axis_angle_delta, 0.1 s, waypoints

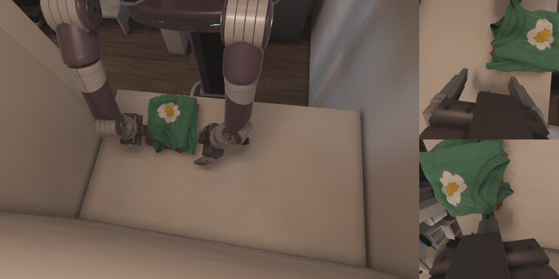R 436 -163 111, -28 -1 -96, 96 5 -28, 3. L 467 47 104, 1 -53 -85, -100 1 -1, 94. Base. Camera 715 188 916, -32 -14 -94, -14 99 -9

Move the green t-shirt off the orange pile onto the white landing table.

right position: -0.4 -0.1 1.9; rotation: 0.09 0.94 0.32 1.3; gripper: 0.4
left position: 0.0 0.0 0.0
base: 0.0 -0.1 0.0
